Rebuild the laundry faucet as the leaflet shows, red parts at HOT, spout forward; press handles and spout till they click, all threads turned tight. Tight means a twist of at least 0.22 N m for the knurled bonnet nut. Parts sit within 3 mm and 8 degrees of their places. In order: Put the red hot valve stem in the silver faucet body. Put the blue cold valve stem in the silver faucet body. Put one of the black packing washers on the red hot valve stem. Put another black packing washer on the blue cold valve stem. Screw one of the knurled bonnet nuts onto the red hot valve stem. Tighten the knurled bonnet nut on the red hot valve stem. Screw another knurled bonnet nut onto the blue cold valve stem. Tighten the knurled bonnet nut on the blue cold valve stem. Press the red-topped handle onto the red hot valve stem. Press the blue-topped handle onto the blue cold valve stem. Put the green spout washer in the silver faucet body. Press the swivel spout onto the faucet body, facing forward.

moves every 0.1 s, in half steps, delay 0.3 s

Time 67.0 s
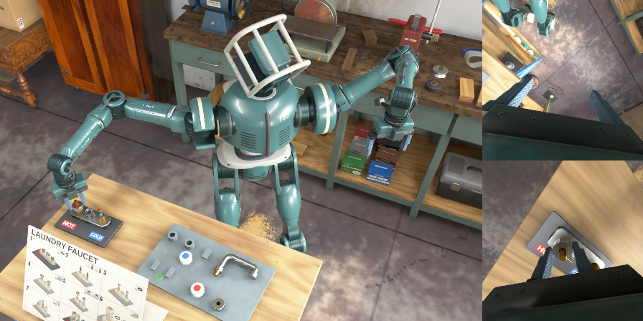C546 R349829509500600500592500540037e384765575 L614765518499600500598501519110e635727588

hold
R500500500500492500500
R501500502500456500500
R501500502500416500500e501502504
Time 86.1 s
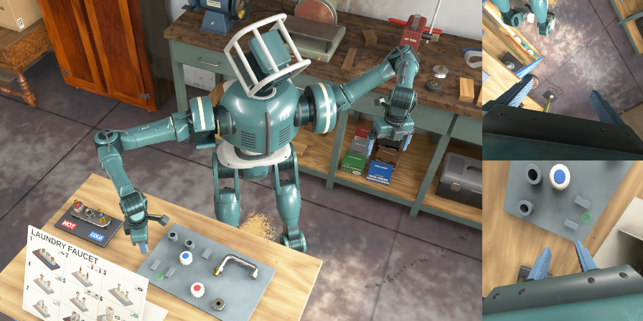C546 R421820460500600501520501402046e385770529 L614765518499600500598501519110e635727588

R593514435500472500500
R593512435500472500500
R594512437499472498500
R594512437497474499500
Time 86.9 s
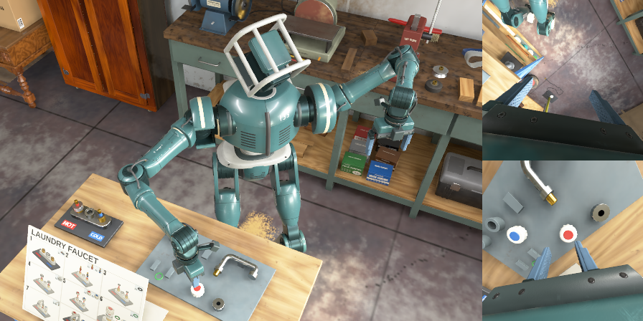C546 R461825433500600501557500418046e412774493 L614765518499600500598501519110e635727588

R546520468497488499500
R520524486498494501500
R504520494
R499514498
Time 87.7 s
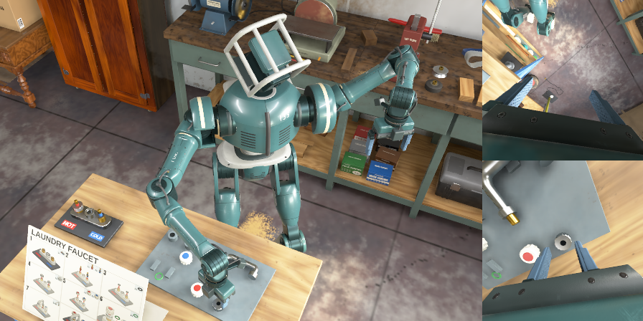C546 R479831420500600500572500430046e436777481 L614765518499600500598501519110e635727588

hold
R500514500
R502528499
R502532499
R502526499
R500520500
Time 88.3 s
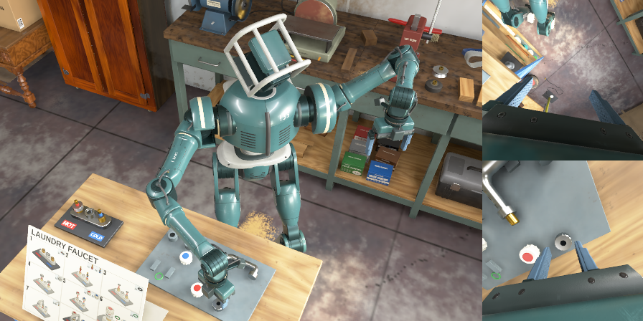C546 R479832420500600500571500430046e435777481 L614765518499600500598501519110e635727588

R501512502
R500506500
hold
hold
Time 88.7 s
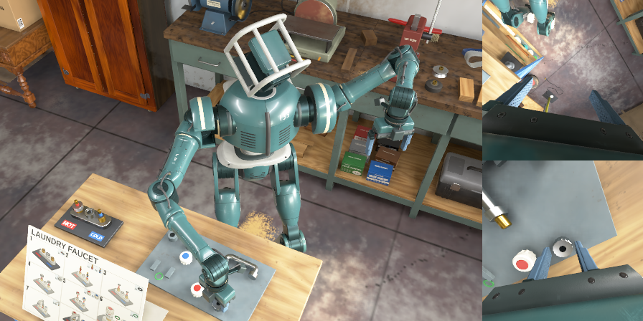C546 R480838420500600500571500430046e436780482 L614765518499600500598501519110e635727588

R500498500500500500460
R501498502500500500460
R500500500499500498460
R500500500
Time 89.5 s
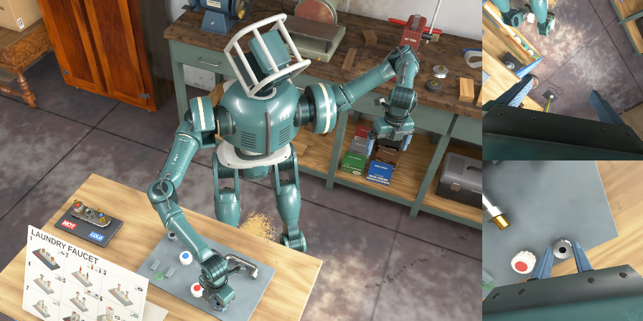C546 R479839420501600500571499430036e436780482 L614765518499600500598501519110e635727588

R496442501
R488436507
R470440522
R450454536
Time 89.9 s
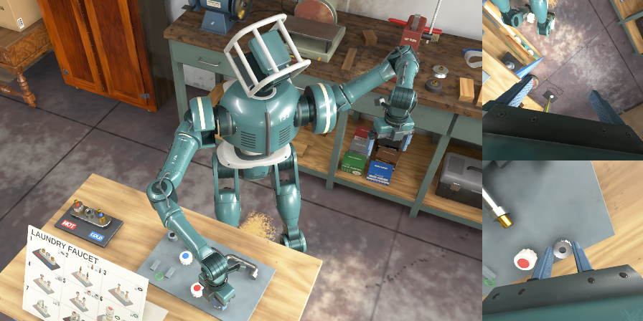C546 R480835420501600500571499430036e435778482 L614765518499600500598501519110e635727588

R431470550
R419480558
R415486564503500501500
R413488565
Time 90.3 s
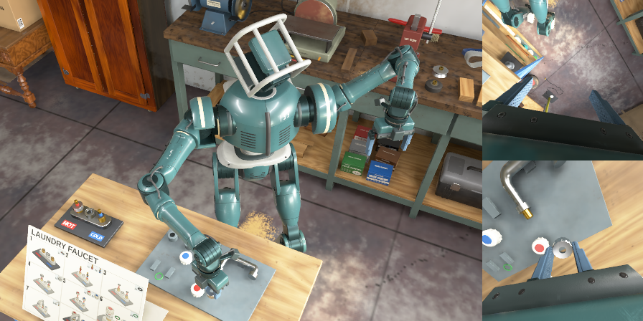C546 R473823424501600499571499430036e427774484 L614765518499600500598501519110e635727588

R413488565
R413486565
R413486565
R413488565
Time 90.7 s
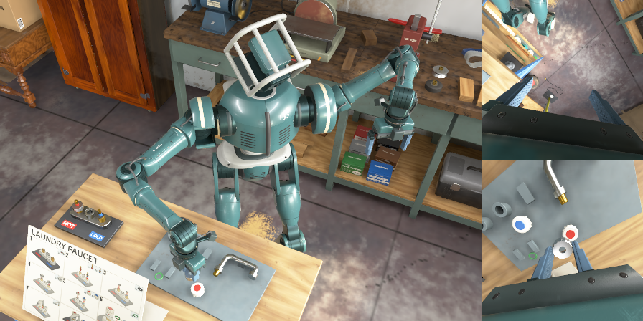C546 R456819437500600500571500430036e408772496 L614765518499600500598501519110e635727588

R413488563
R413486563
R415486564
R415486564
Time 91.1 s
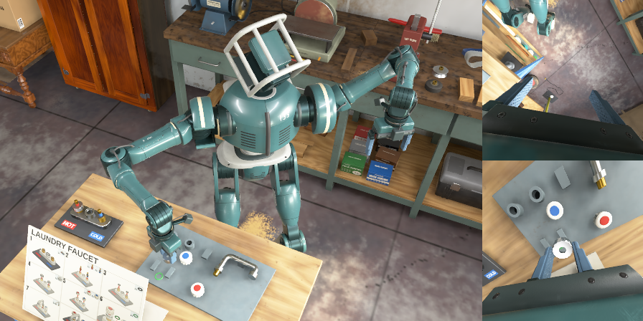C546 R437817451500600500571500430036e394771512 L614765518499600500598501519110e635727588

R414488562
R414488562
R413490563
R413492565
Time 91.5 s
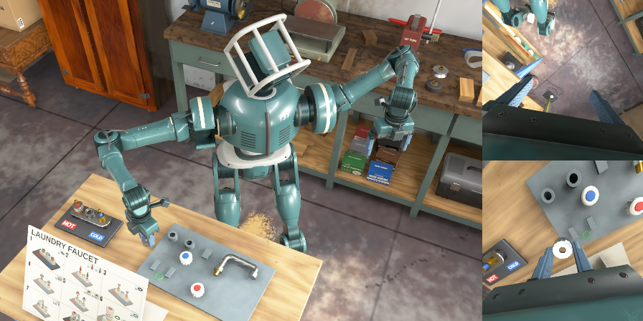C546 R419814465500600500571500430036e385769531 L614765518499600500598501519110e635727588

R415496564e494498581
R415498564
R413498563
R414500562
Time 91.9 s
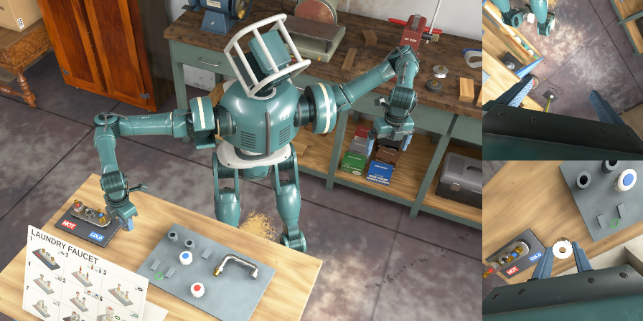C546 R400812478501600500571500430036e381767551 L614765518499600500598501519110e635727588

R423500557
R437502547
R460510530e505504524
R482516513
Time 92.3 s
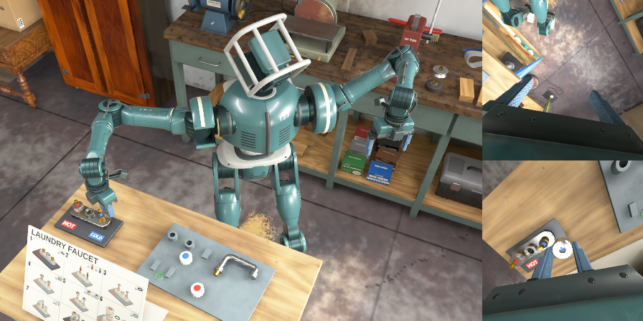C546 R382812492501600500571500430036e382766567 L614765518499600500598501519110e635727588

R495516504
R498512501
hold
hold
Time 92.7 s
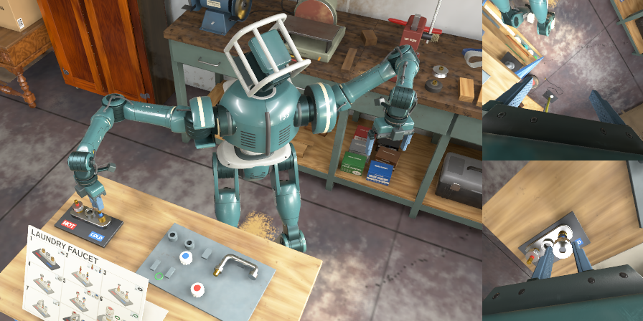C546 R372814499500600500571500430036e383766573 L614765518499600500598501519110e635727588

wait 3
R500502500
R499506498
R499508498
R499510498
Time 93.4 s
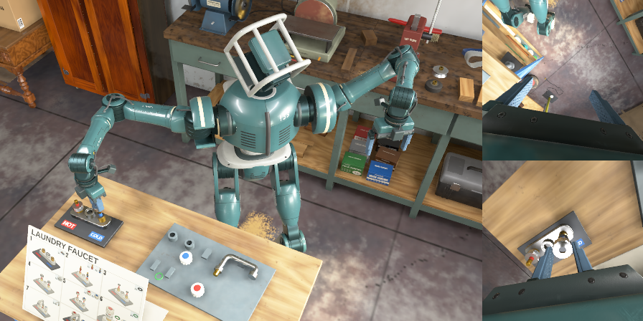C546 R372816499500600500571500430036e383766573 L614765518499600500598501519110e635727588

R499510498
R500510500
R500510500
R500510500
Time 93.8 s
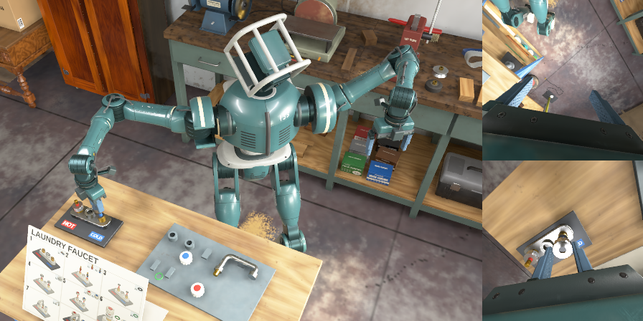C546 R372817499500600500571500430036e383766573 L614765518499600500598501519110e635727588

R500510500
R502510499
R501510502
R500510500
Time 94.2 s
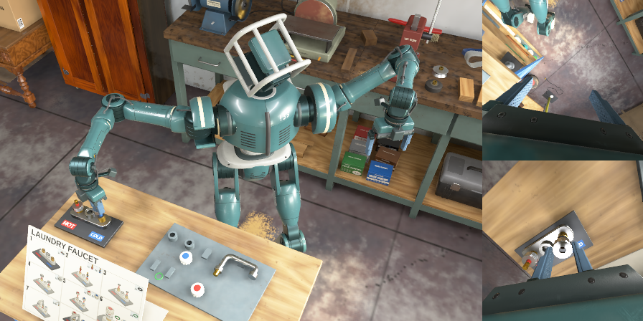C546 R372820498500600500571500430036e383766573 L614765518499600500598501519110e635727588

R500510500
R500510500
R500510500
R500510500
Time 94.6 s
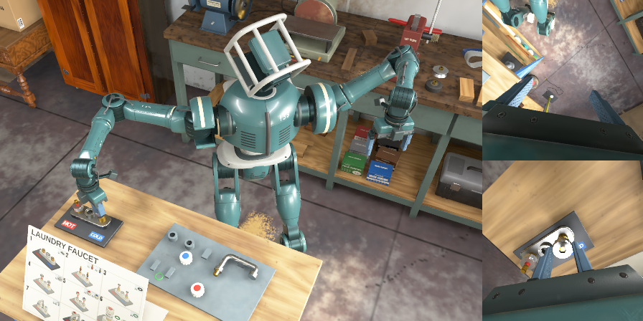C546 R372822499500600500571500430036e383766573 L614765518499600500598501519110e635727588

R500510500
R500510500
R500510500
R500510500
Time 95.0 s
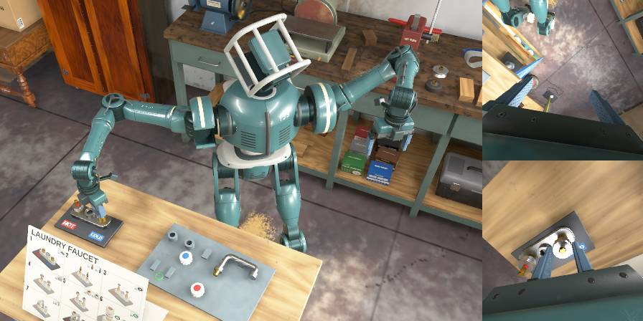C546 R372824498500600500571500430036e383766573 L614765518499600500598501519110e635727588

R500510500
R500508500
R500506500
hold
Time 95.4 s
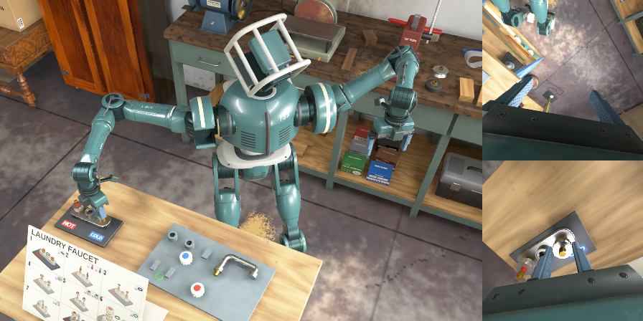C546 R372826498500600500571500430036e383766573 L614765518499600500598501519110e635727588

hold
R500504500500546500500e500506500
R500504500500590500500
R502504499499610503500e500502500
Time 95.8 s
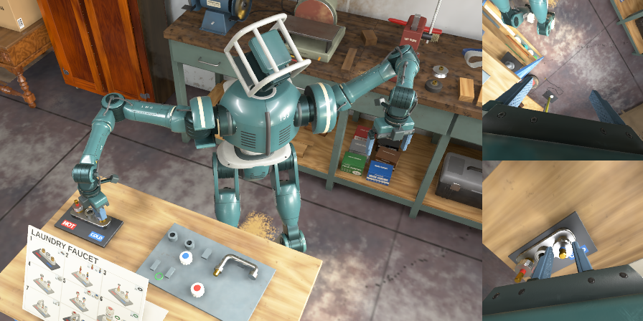C546 R372827499500600500571500430036e383766573 L614765518499600500598501519110e635727588

R502504499499610503500
R502504499500610500500e499502498
R502504499500612500500
R502504499500612500500e499504498
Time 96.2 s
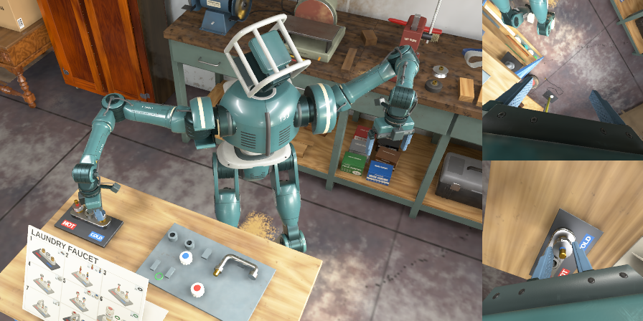C546 R372828499500600500518500402036e383766573 L614765518499600500598501519110e635727588

R501504497501612502500
R501504497499610503500
R501504497499610503500e500500500
R501502497499612503500
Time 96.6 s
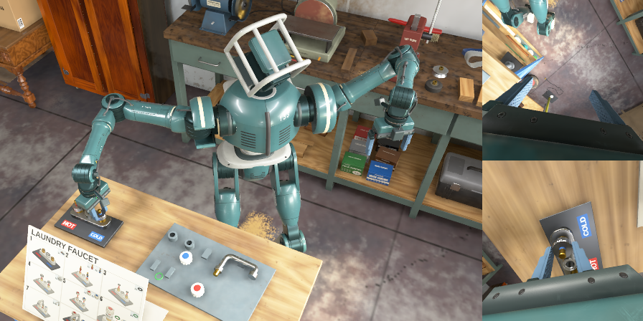C546 R372828499500600501441501419036e383766573 L614765518499600500598501519110e635727588

R501502497499612503500e499504498
R501502497499610503500
R499502498499610503500
R499502498499612503500e500502500
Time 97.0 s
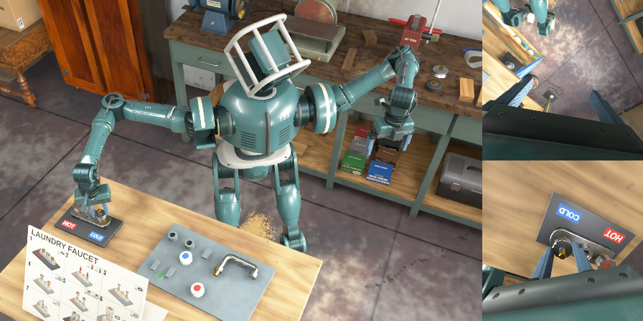C546 R372828499500600501401501487036e383766573 L614765518499600500598501519110e635727588

R499502498501612502500
R499502498501612502500
R499502498501612504500e499500498
R499502498501612504500
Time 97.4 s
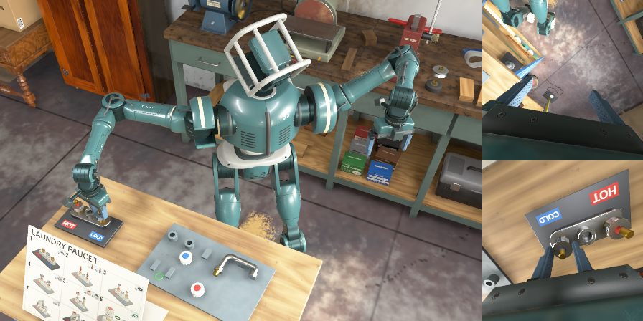C546 R372828499501600500422501562036e383766573 L614765518499600500598501519110e635727588

R499502498501610502500
R499502498501610502500e499500498
R499502498501610502500
R499502498501610502500e499502498
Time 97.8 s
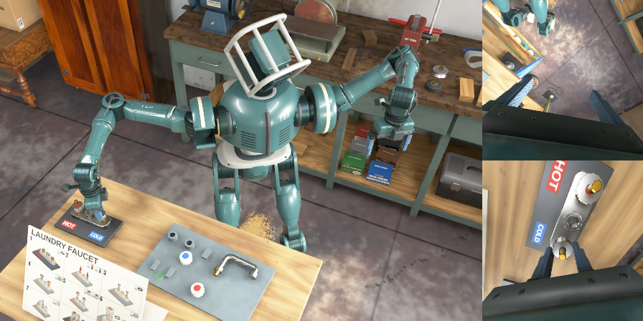C546 R372828499500600500491500600036e383766573 L614765518499600500598501519110e635727588

R499502498501610502500
R499502498501610502500
R500502500501604502510e499504498
R500502500500566500509
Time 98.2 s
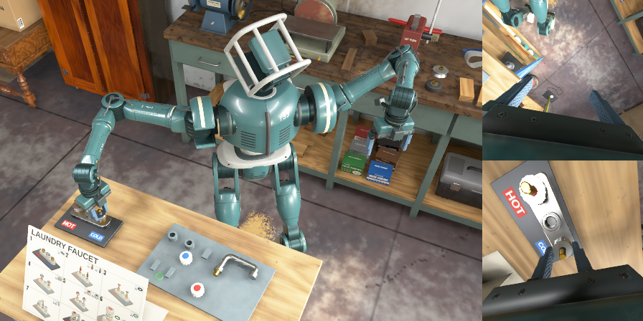C546 R372828499500600500566500575036e383766573 L614765518499600500598501519110e635727588

hold
hold
R500500500500492500500
R500500500500454500500
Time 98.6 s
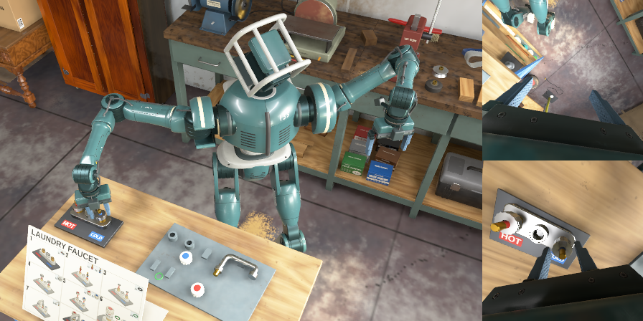C546 R372828498501600500597499526045e383766573 L614765518499600500598501519110e635727588

R500500500500414500500
R500500500500392500500e500502500
R500500500499390498500
R500500500499388498500
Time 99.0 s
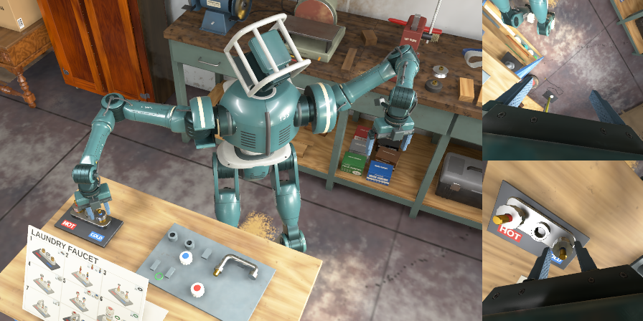C546 R372828499500600501589499546045e383766573 L614765518499600500598501519110e635727588

R500500500499388498500e499504498
R500500500499388498500
R500500500499390498500
R500500500500390500500e500498500
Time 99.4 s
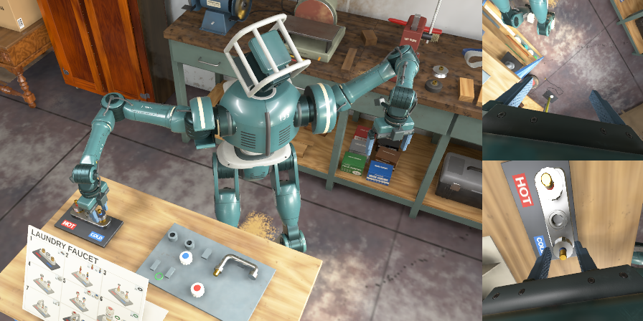C546 R372828499500600500527500596045e383765573 L614765518499600500598501519110e635727588

R500500500500388500500
R500500500499388498500e499506498
R500500500499388498500
R500500500499388498500
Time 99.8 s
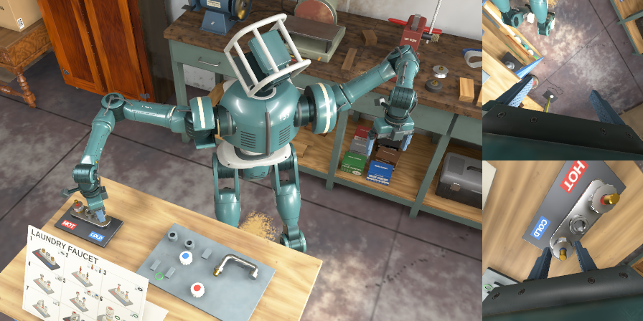C546 R372828499500600500448500586045e383766573 L614765518499600500598501519110e635727588

R500500500500390500500e500500500
R500500500499390498500
R500500500499388498500e499506498
R498500501499388498500
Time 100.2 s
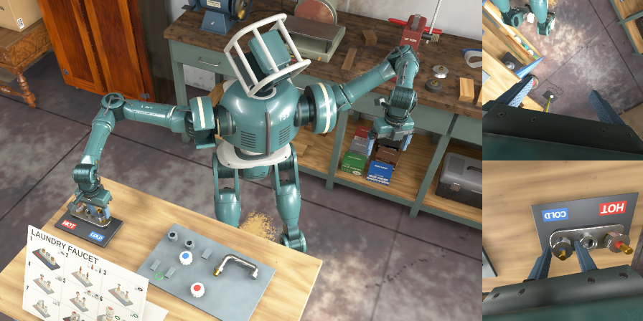C546 R372828499500600500402500521045e383766573 L614765518499600500598501519110e635727588

R500500500500388500500
R500500500500390500500e499504498
R500500500501388497500
R500500500501388497500
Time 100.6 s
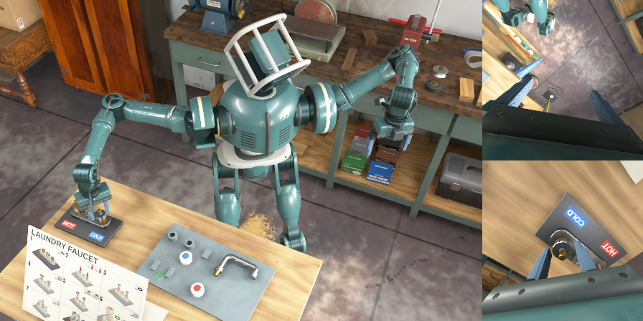C546 R372828499500600500418500443045e383766573 L614765518499600500598501519110e635727588

R500500500499388498500e500502500
R500500500499388498500
R500500500500388500500
R500500500500388500500e499502498
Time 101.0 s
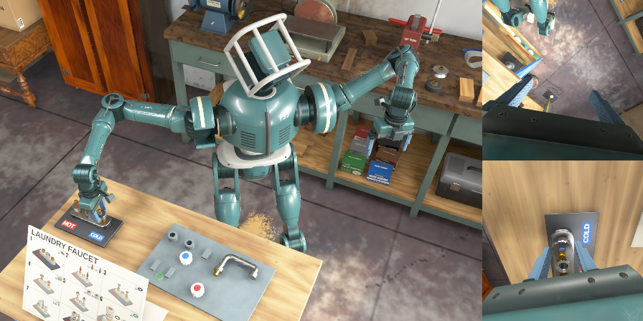C546 R372828499500600500486501401045e383766573 L614765518499600500598501519110e635727588

R500500500499396498500
R500500500499436498500
R500500500500476500500
R500500500
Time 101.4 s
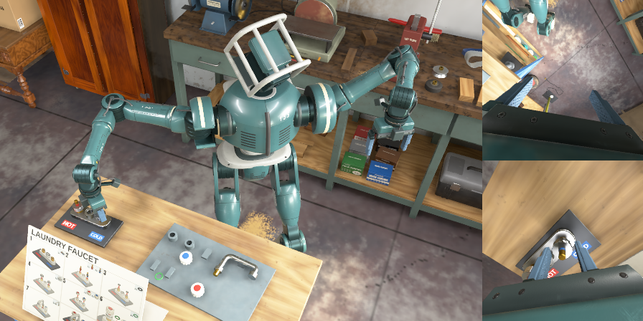C546 R372828498500600500563500422045e383766573 L614765518499600500598501519110e635727588

hold
R500500500500500500460
R500500500500500500460
R500500500500500500460
R500500500500502500463
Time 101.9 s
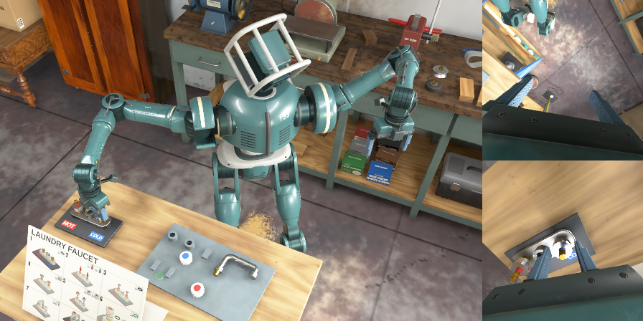C546 R372828499500600500577500436045e383766573 L614765518499600500598501519110e635727588

R500500500500508500500
R500500500500546500500e499504498
R500502500500586500500
R500502500501608502500e499504498
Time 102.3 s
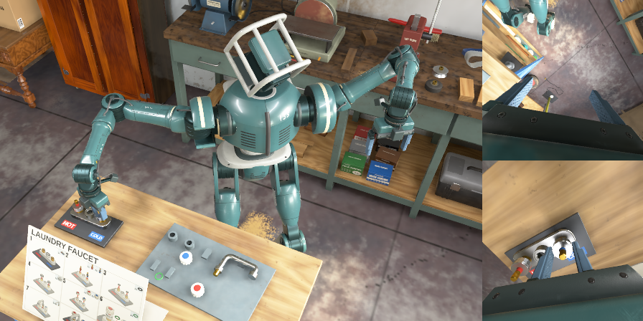C546 R372828499500600500577500436037e383766573 L614765518499600500598501519110e635727588

R502502499501610502500
R502500499501612502500
R502500499500612500500e500498500
R502500499500612500500
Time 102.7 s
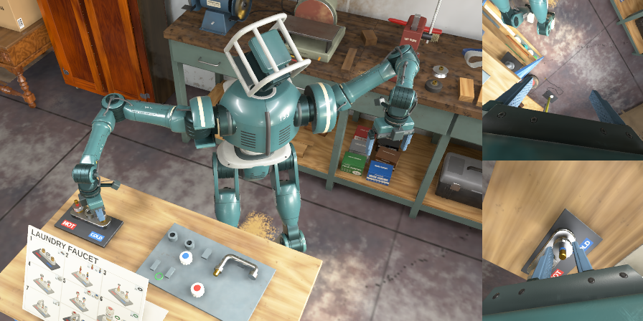C546 R372828499500600500534500406037e383767573 L614765518499600500598501519110e635727588

R501500497501612502500e499500498
R501500497501612502500
R501500497499612503500e500502500
R501500497499612503500
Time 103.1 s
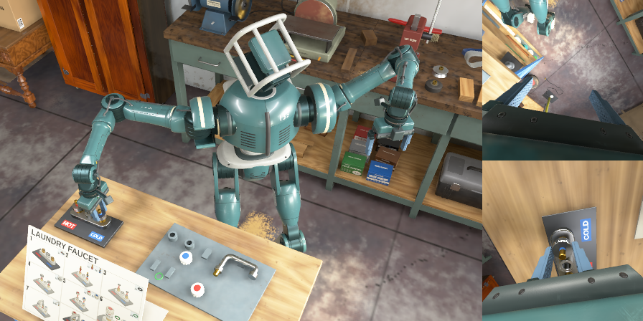C546 R372828499500600500455501411036e383766573 L614765518499600500598501519110e635727588

R499500498499612503500e500502500
R499500498499612503500
R499500498499612503500e500500500
R499500498500610504500
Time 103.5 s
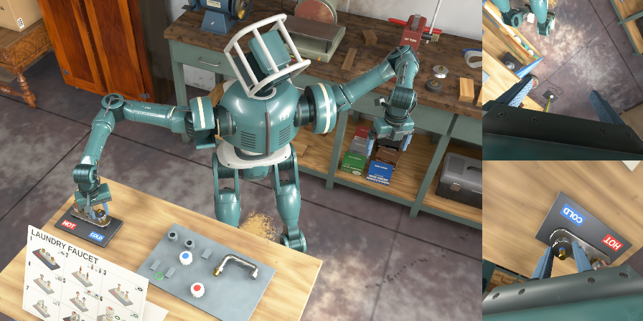C546 R372828499501600501404501473036e383766572 L614765518499600500598501519110e635727588

R499500498501610504500e499502498
R499500498501612504500
R499500498501612502500e499502498
R499500498501612502500
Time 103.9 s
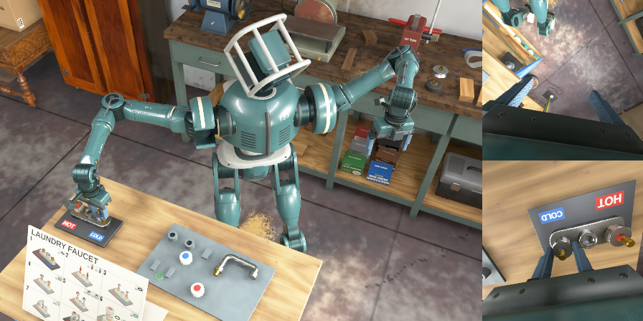C546 R372828499501600500414501551036e383766573 L614765518499600500598501519110e635727588

R499500498501612502500e499502498
R499500498501612504500
R499500498501612502500
R499500498501612502500e499502498
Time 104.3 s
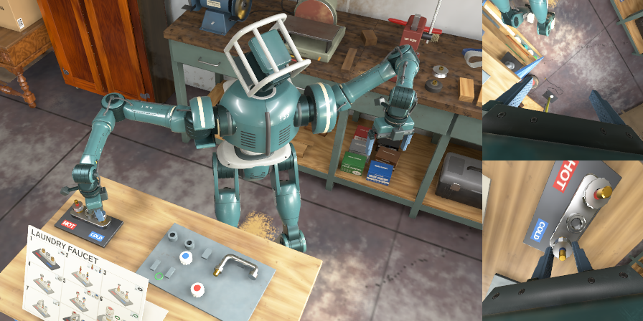C546 R372828499501600500479500598036e383766573 L614765518499600500598501519110e635727588

R499500498501610502500
R499500498501612502500
R499500498501604502510e499502498
R499500498500566500509
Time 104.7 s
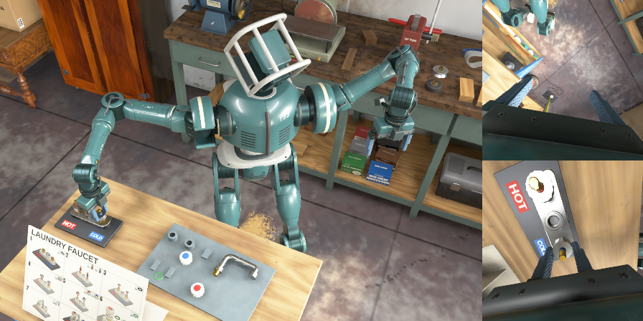C546 R372828499500600500557500582036e383766573 L614765518499600500598501519110e635727588

R500500500500526500500
hold
R500500500500492500500
R500500500500454500500
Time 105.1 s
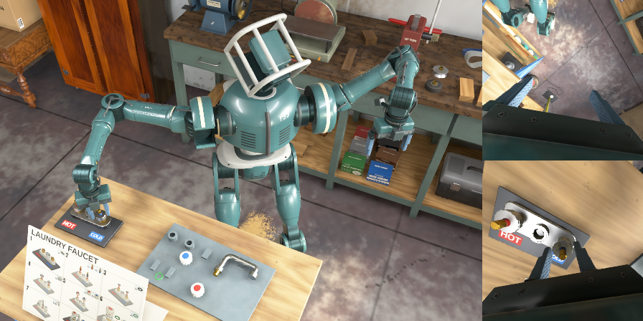C546 R372828498501600500596499527045e383766572 L614765518499600500598501519110e635727588

R500500500500412500500
R500500500499392498500e500500500
R500500500499390498500
R500500500499388498500e500504500
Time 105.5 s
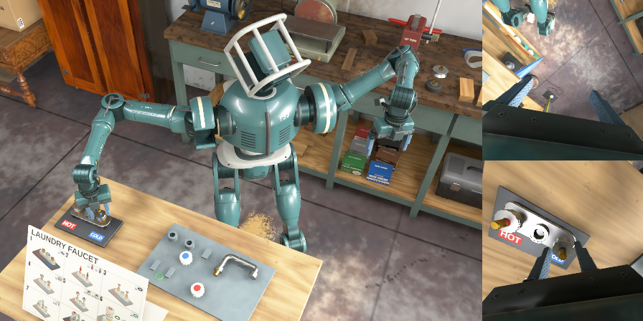C546 R372828498501600501593499538045e383766572 L614765518499600500598501519110e635727588

R500500500500388500500
R500500500500388500500e500502500
R500500500499388498500
R500500500499388498500e500504500
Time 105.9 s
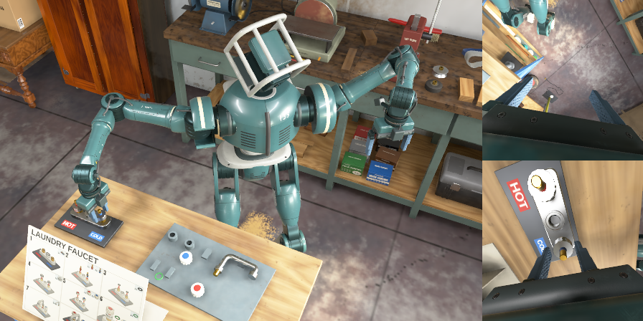C546 R372828498501600500537500593045e383766572 L614765518499600500598501519110e635727588

R498500501499390498500
R501500502499390498500e500502500
R500500500500388500500
R500500500500388500500e499502498
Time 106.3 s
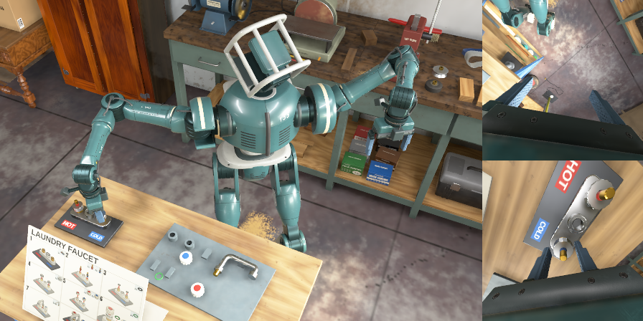C546 R372828498500600500457500590045e383766573 L614765518499600500598501519110e635727588

R500500500499388498500
R500500500499388498500e499506498
R500500500499388498500
R500500500499388498500
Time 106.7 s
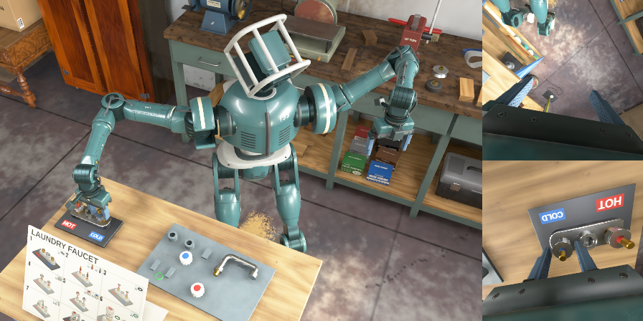C546 R372828499500600500405500531045e383766573 L614765518499600500598501519110e635727588

R500500500500390500500e499504498
R500500500500390500500
R500500500499388498500
R500500500501388497500e499500498
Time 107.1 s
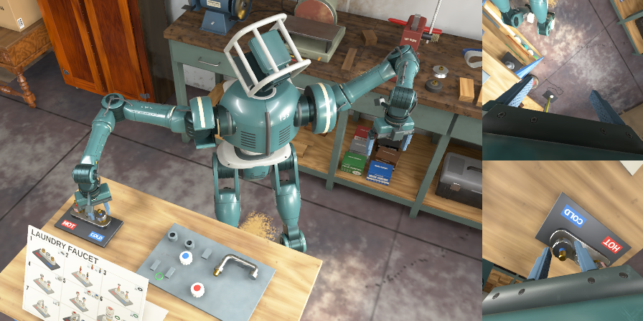C546 R372828498501600500413500451045e383766573 L614765518499600500598501519110e635727588

R500500500502388499500
R500500500500388500500e500502500
R500500500499388498500
R500500500499390498500e500502500
